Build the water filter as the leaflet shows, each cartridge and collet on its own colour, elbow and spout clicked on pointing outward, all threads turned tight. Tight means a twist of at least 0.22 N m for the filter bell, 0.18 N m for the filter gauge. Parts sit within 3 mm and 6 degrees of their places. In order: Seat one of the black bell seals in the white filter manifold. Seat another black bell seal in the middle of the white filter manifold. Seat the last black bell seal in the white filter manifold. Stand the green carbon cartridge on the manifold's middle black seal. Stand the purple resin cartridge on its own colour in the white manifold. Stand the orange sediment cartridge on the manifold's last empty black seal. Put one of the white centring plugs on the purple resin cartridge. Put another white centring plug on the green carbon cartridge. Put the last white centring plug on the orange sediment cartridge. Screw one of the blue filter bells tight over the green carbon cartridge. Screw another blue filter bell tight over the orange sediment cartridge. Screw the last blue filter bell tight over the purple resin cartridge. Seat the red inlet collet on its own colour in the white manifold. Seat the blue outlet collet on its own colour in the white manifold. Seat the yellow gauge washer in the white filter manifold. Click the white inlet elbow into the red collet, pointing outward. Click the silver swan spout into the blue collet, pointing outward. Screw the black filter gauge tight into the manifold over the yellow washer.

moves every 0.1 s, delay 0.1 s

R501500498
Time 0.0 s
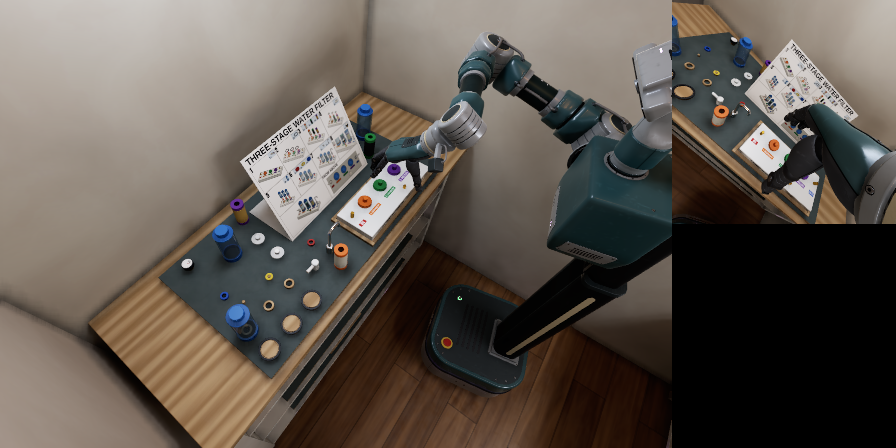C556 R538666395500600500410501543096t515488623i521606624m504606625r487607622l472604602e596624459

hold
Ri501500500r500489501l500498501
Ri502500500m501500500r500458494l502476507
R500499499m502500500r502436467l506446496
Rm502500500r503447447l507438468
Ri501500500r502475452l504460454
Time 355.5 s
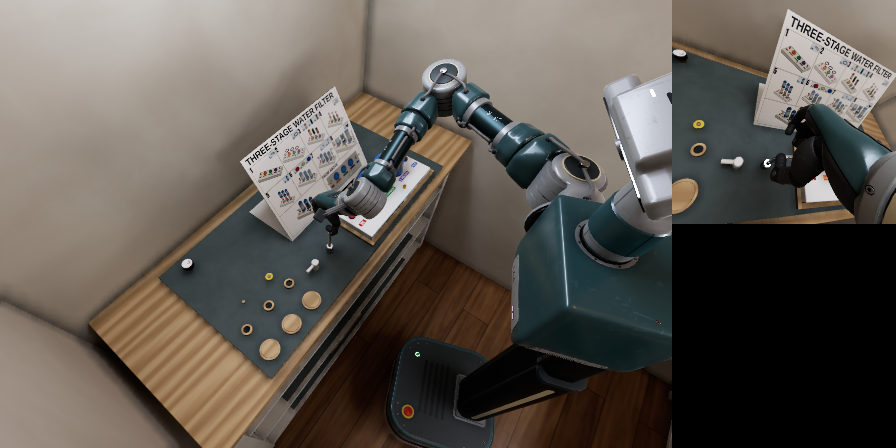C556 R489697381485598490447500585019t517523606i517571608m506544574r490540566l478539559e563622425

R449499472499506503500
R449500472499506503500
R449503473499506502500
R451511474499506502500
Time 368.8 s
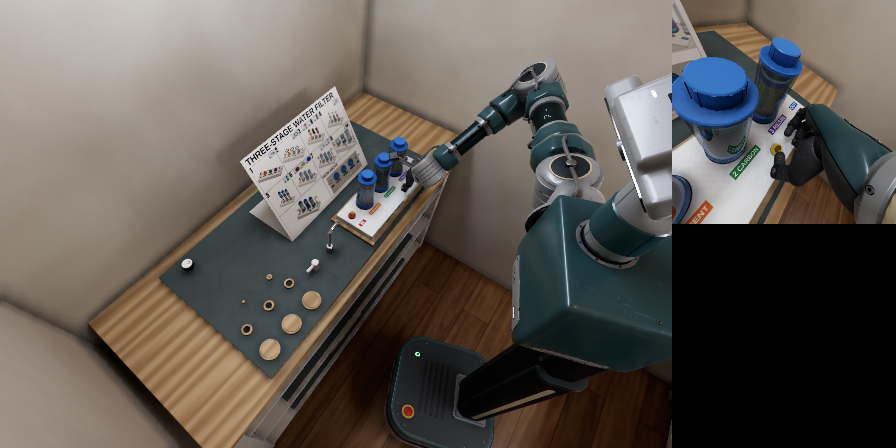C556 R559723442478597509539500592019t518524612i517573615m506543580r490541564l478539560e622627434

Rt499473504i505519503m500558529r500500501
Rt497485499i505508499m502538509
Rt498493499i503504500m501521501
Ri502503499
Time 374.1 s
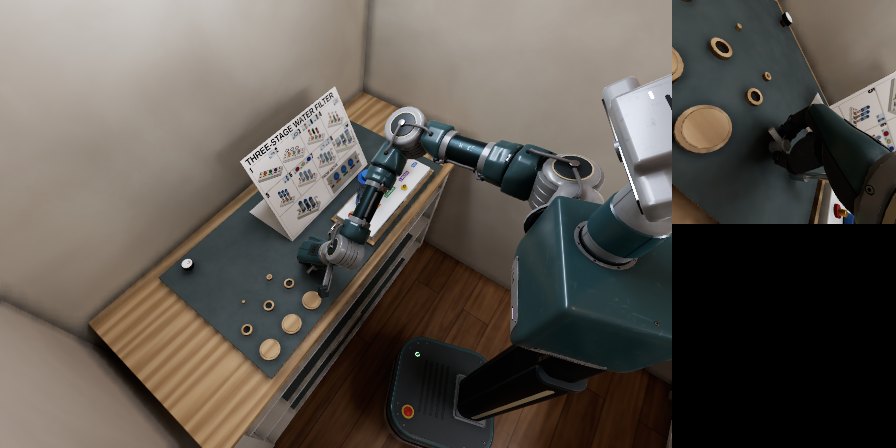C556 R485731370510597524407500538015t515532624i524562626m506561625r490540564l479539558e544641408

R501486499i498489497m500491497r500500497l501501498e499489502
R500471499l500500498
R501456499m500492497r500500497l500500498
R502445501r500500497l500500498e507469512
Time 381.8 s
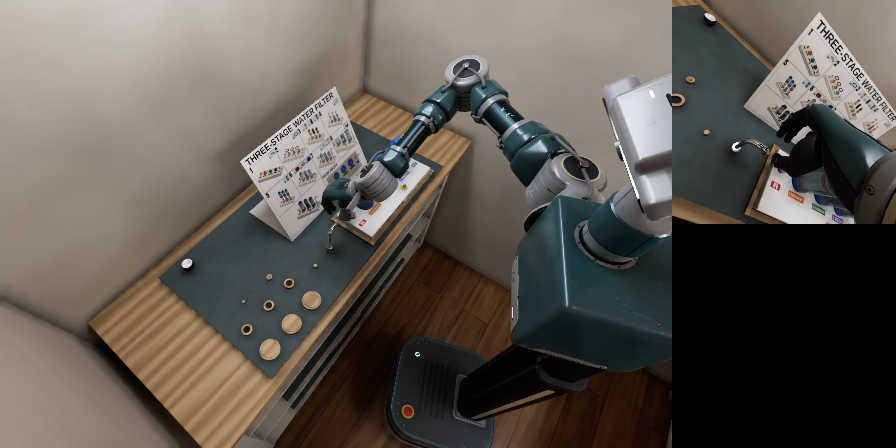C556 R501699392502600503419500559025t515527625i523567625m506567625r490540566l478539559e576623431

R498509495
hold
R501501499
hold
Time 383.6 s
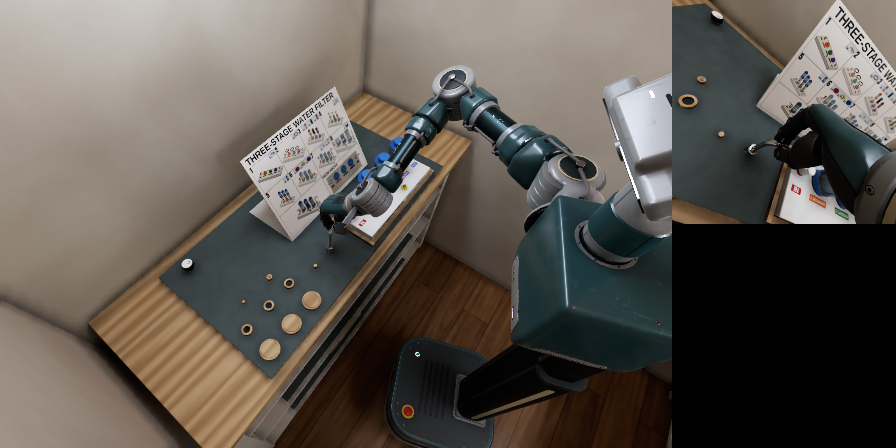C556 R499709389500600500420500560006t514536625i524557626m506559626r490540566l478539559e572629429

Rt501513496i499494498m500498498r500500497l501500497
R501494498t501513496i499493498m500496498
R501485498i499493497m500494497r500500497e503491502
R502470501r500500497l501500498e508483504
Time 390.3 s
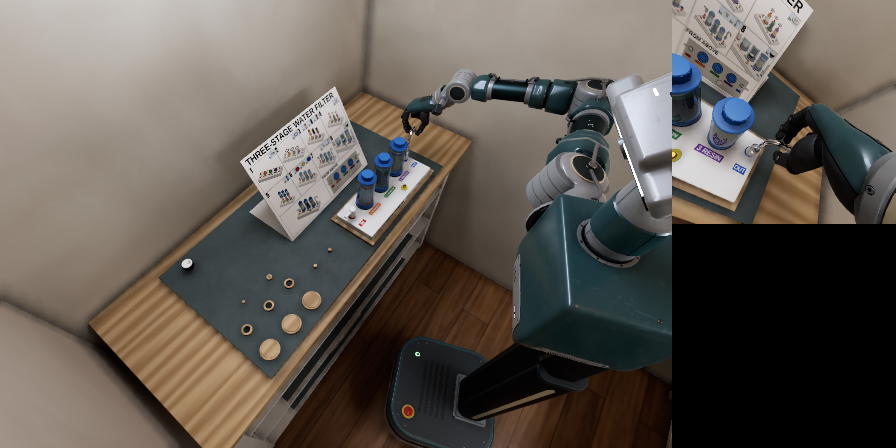C556 R565698479500600498419501559017t514531625i523563626m507564625r490541563l478540556e652630421

R499498498r500500502
R499495498501500500500
R498492498r500500502l500500501
R499491498501500500500r500499501
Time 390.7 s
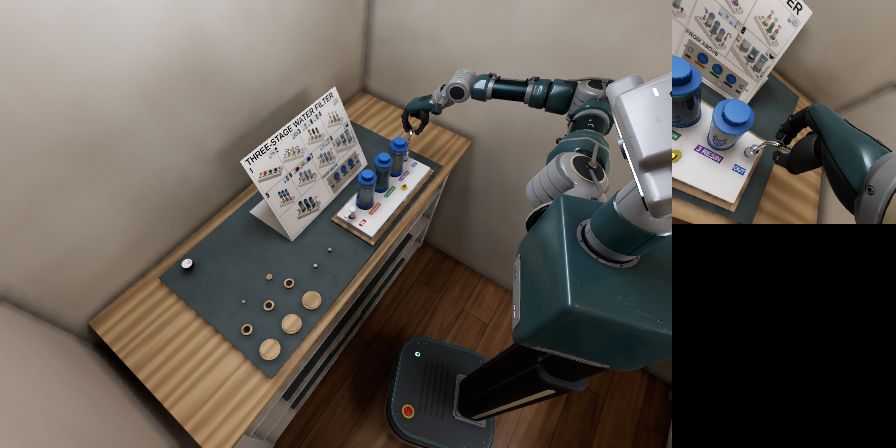C556 R565697479500600499419501559017t514531625i523563626m506563625r490541565l478540558e652630421

R499493497501500500500
R500496498l501499501
hold
R500499499
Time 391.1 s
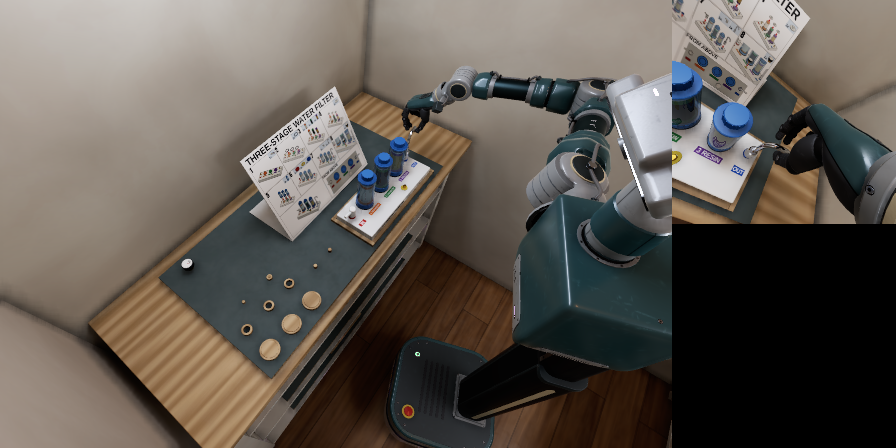C556 R565695478500600500419500559017t514531625i523563626m506563625r490540566l478539559e652629421

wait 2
Rt501506499i500493499m500496500
Rt501506499
Rt500505500m500496501
Rt500503500i500495500m500496500
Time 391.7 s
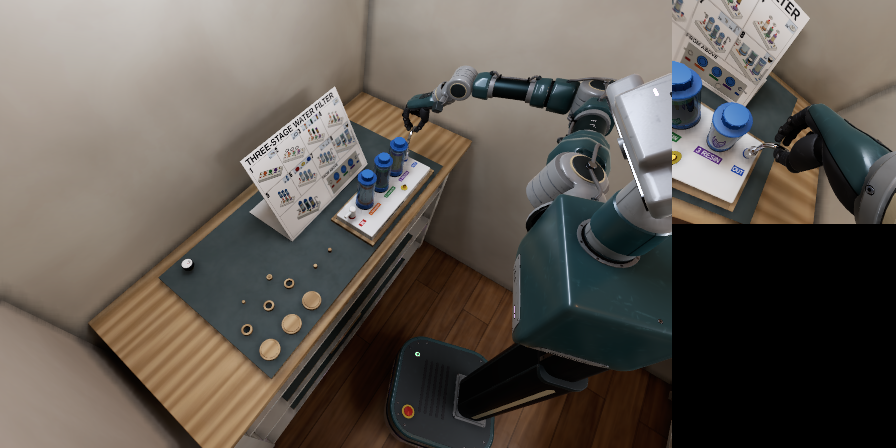C556 R565695478500600500419500559007t515536624i523557625m506560625r490540566l479539560e652629421

Rt500503500m500495500
Rt500504500i500496500m500494499
Rt500504500i500496500m500495500
Rt500504500m501500500
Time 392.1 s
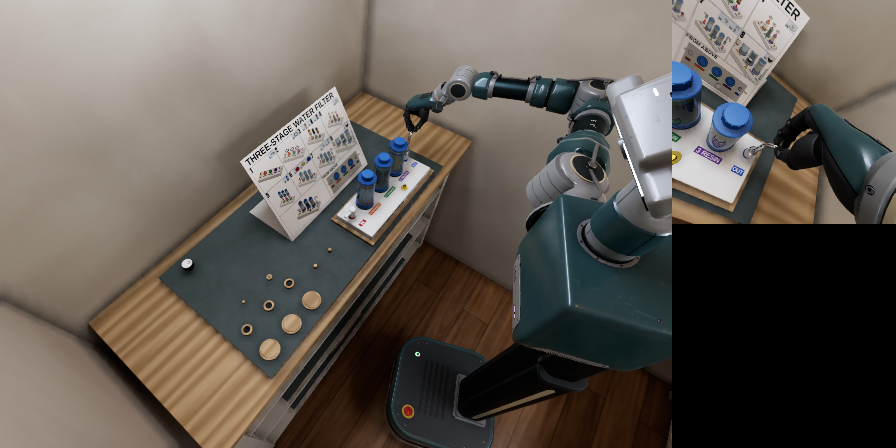C556 R565695478500600500419500559000t515539624i523553625m506554625r490540566l479539560e652629421

Rt500502499i500499499m500499499
R500500498t501505497i499498498m500498498r500501499l500500499
R500502498t501508497i499495498m499495498r500501498l500500498
R500505498t501509498m500495499r500500497e498504501
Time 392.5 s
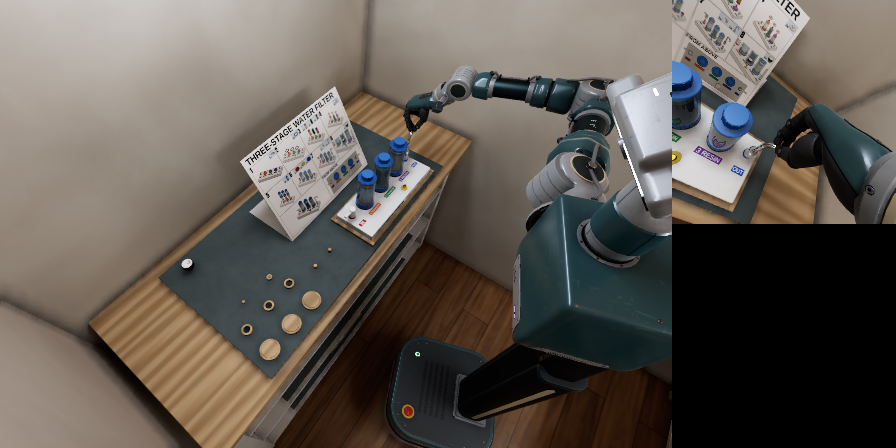C556 R565695478500600500419500559000t515542623i523552625m506553624r490540565l479539559e652629421

R501508498t500502500i500497500m500498500r500500497l501500497
R503511497r500500497
R503513497t500506498i499497499m500499501l500501498
R503514497t501506498r500501500l500501500
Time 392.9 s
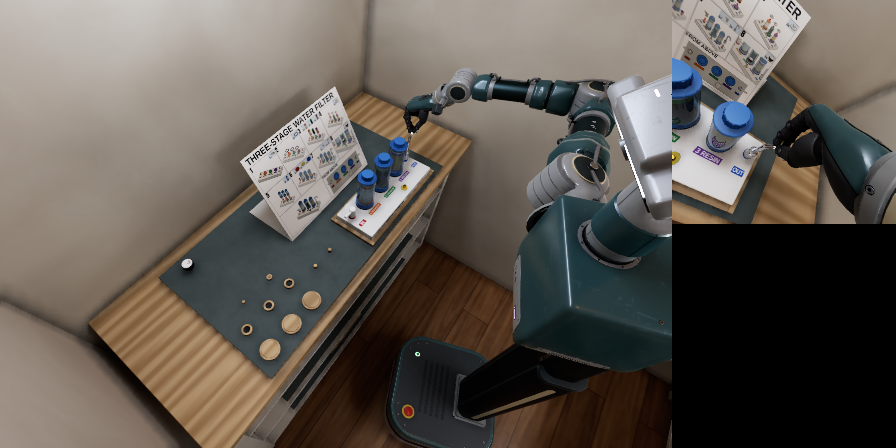C556 R565696478499600501419499558000t515542624i524551625m506552624r490540562l479539556e652630421

hold
Ri499497499l500500501
Rt502507498m499494498
Rt502508497i499496498m499494497
Rt502509497i499495498
Rt502510497m500493497l500500499
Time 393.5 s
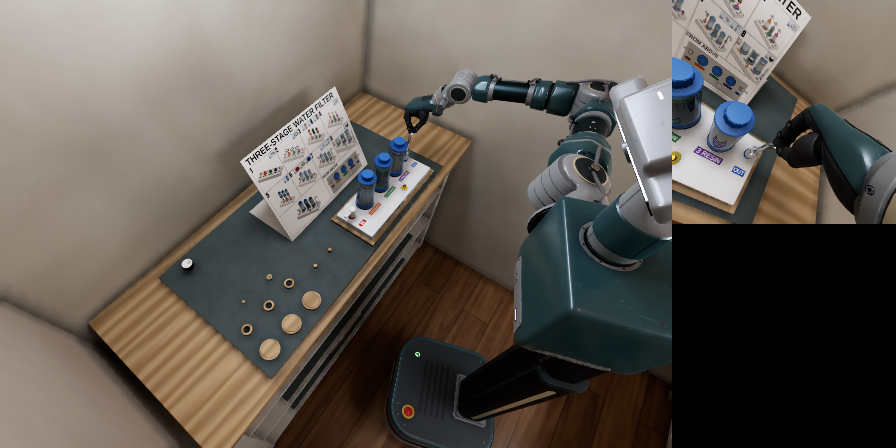C556 R565697478499600501419499559000t514543623i524550625m506554625r490541562l479540556e652630421

Rt503511496i498495498m500492496r499500499
R502510498t503512495i498494497
R502505498t503513495m499491496
R502494498t502512496i498495498m499492496
R502479498t502502499i500502500m500499498r500500501l501500501
R502467498t501490501i500510501m500507499r500499503l501499503
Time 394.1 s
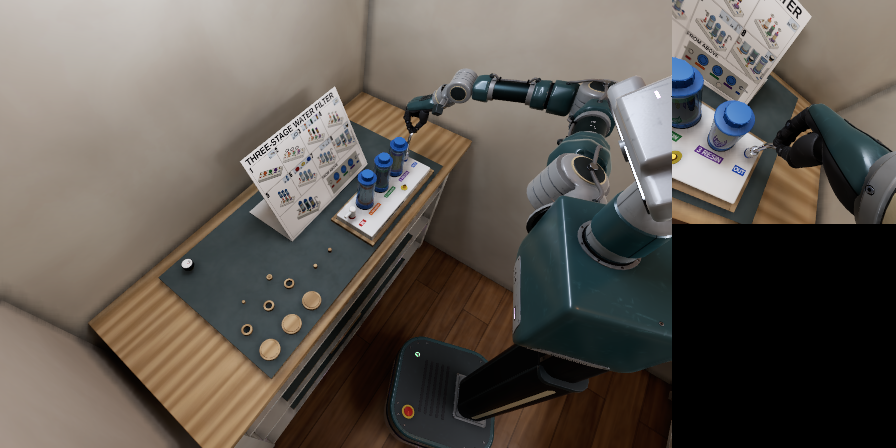C556 R565696478500600500419500559000t514544623i524550625m506554626r490541562l478540556e653630421

R501463496t501485502i501514501m500512501r500499504e504501497
R500470496m500510501e501502499
R500480498t500492501i500506500r500500502l500500502
R500489499
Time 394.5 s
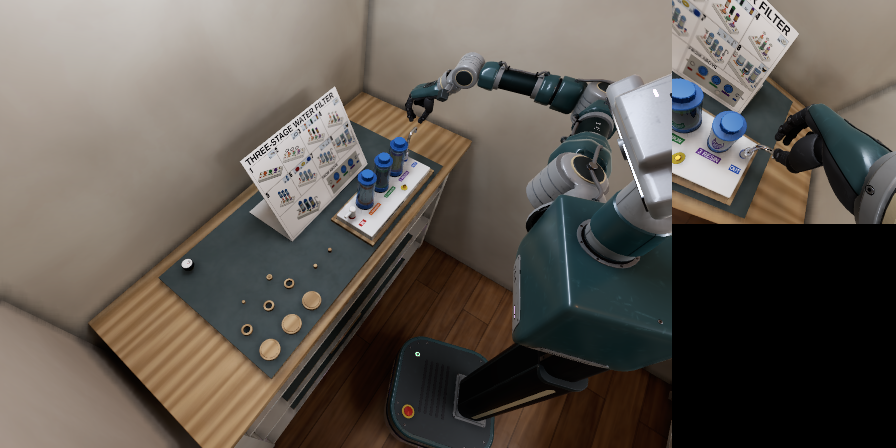C556 R566684478500600500419500559015t515533624i524563626m506563625r490540565l479539558e655630419

R500495499
hold
hold
hold
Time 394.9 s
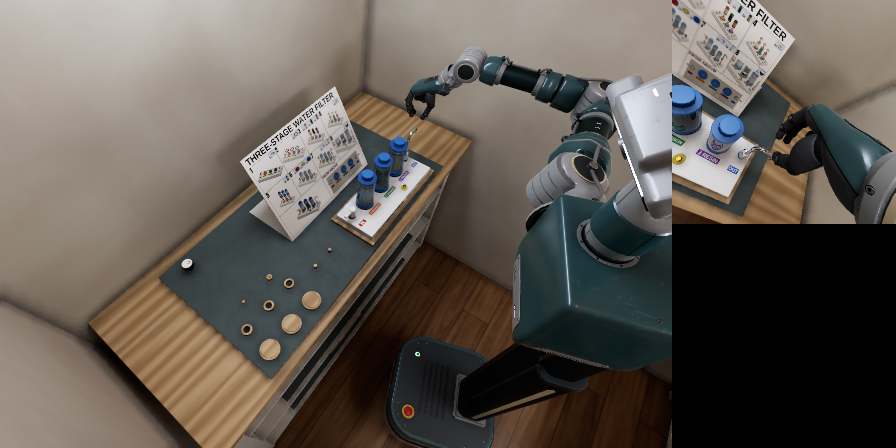C556 R566681478500600500419500559019t515530625i524564625m506564625r490540566l479539560e655630419

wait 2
B503504504
B508513510
B514525520
B520536528
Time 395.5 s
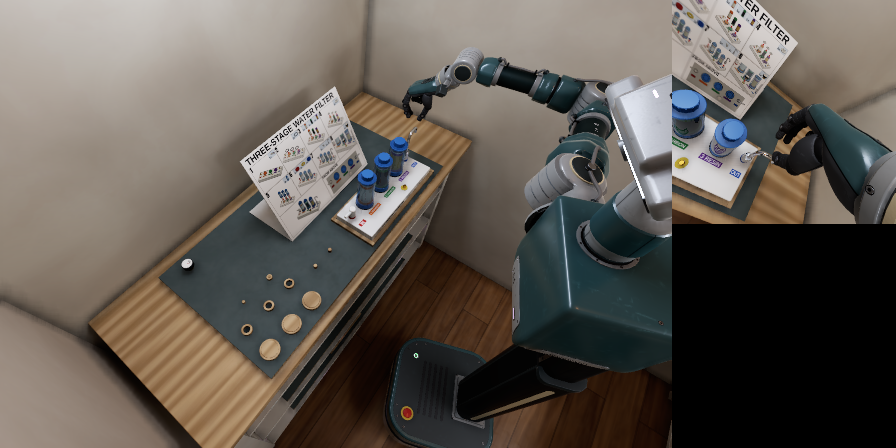C556 R559681474499600499418500557019t515530625i524564625m506564625r490540566l479539560e648630417

B526546536
B530553541
B532559545
B533562548
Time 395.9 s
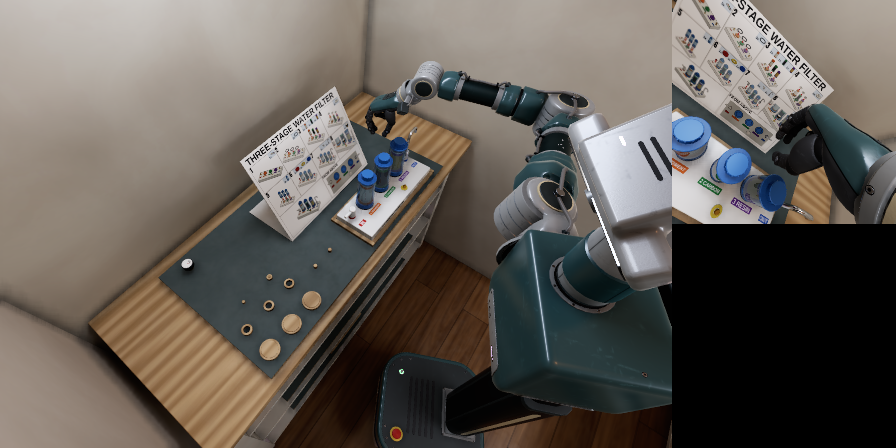C556 R529681454500600500413500549019t515530625i524564625m506564625r490540566l479539560e628630409

B533563549
B533561548
B531558545
B529553541
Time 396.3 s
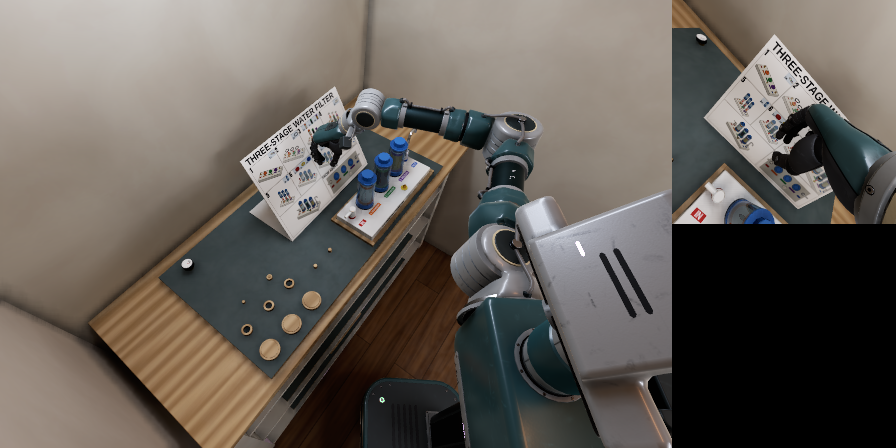C556 R490681422500600500407500537019t515530625i524564625m506564625r490540566l479539560e595630390

B525546536
B520537529
B515527521
B509516513
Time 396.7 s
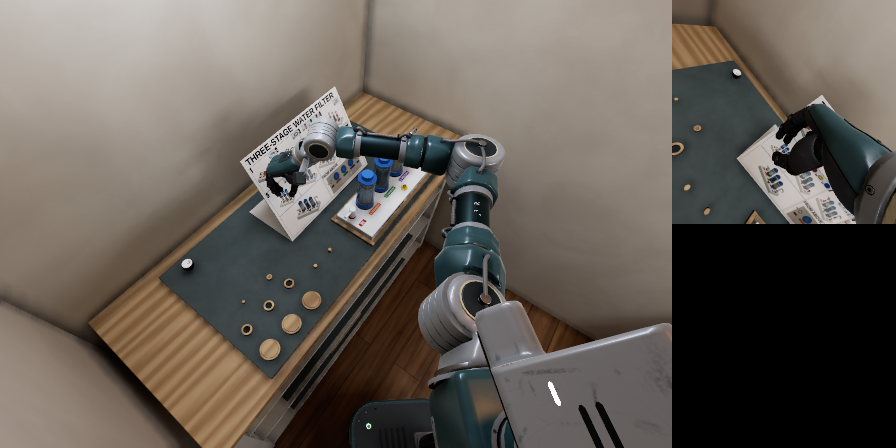C556 R465681395500600500404500528019t515530625i524564625m506564625r490540566l479539560e571630373

hold
hold
hold
hold
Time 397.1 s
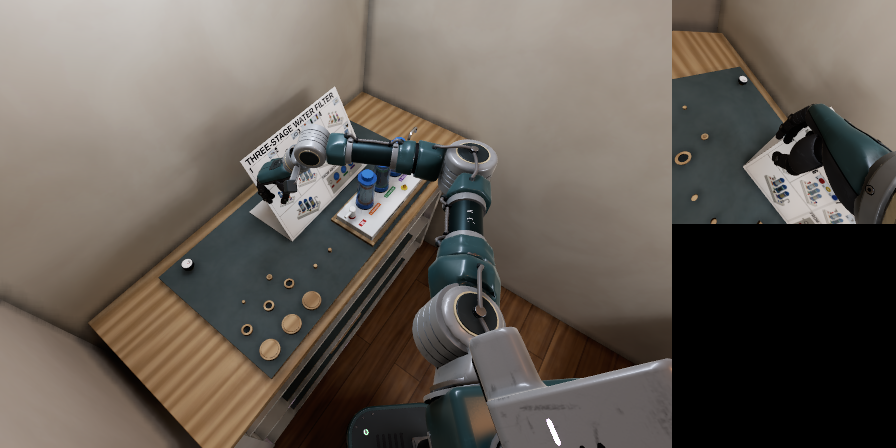C556 R462681392500600500404500526019t515530625i524564625m506564625r490540566l479539560e566630369

hold
hold
hold
hold
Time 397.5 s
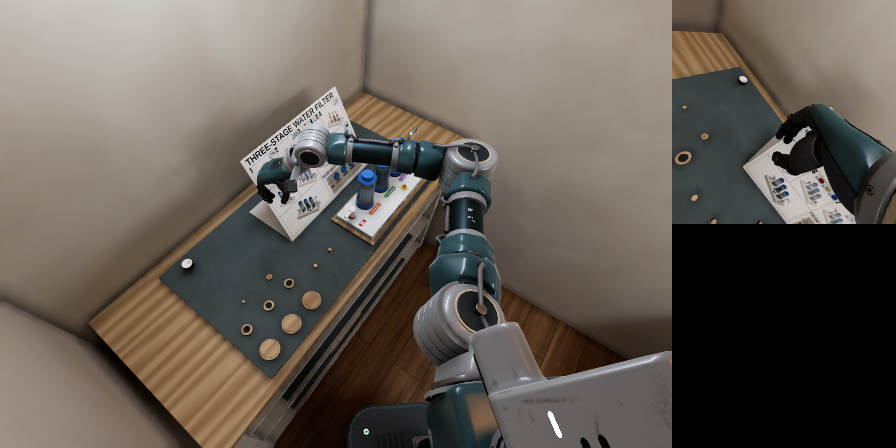C556 R462681392500600500403500526019t515530625i524564625m506564625r490540566l479539560e566630369

hold
R497494498t500496500i500504500m500503500
R491491496500501500500t500490500i500510500m500509500
R478499491500504500500t500488500i500512500m500512500
